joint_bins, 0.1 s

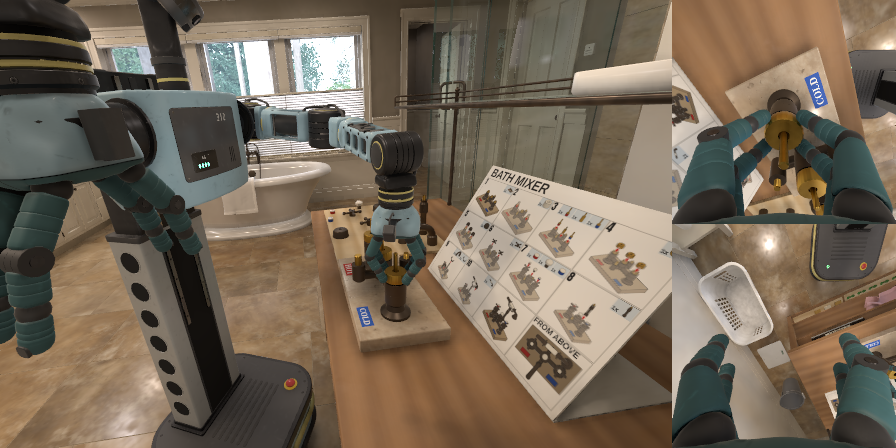R joints -37 85 63 116 -82 115 114, 344 -429 304, 0 0 -100, 0 100 0, 112, tips 19 -66 131, 19 66 131, -19 66 131, -19 -66 131. L joints 85 -10 -94 45 88 -85 55, 530 -76 122, 0 0 -100, -100 1 0, 25, tips 19 20 131, 19 -21 131, -19 -21 131, -19 21 131. Torso joints 650. Base. Camera 586 -578 416, -30 89 -36, 95 29 -7

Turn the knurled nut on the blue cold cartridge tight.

128 128 128 128 128 128 128 255 128 128 128 128 128 128 128 128 128 128 128 128 128 128 128 128 128 128 128 45 128 125 127 128 131 127 128 131 127 128 125 127 128 128 128 128
